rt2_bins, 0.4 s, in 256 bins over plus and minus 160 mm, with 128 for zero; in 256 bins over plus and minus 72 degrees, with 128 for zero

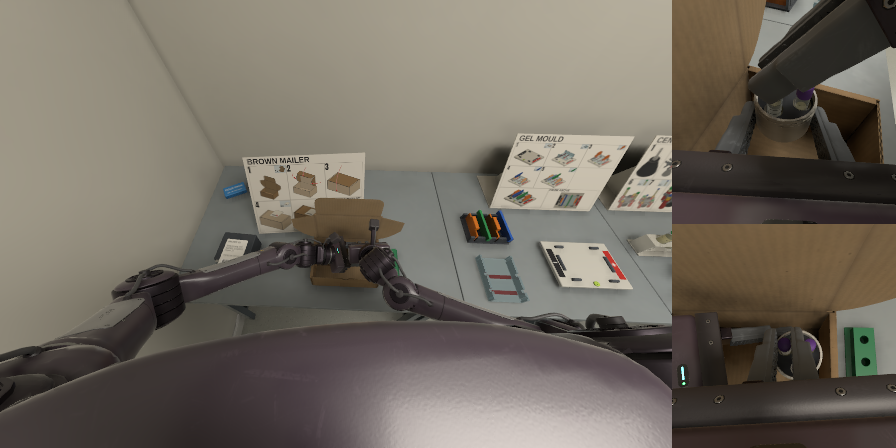R 441 -121 141, 64 -2 -77, -3 -100 0, 12. L 431 -122 88, 12 -90 -42, -99 -13 0, 52. Base. Camera 123 -7 791, 53 -4 -85, -8 -100 0

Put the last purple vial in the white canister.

0 129 129 120 128 128 128 192 128 128 128 128 128 128 157 128 128 128
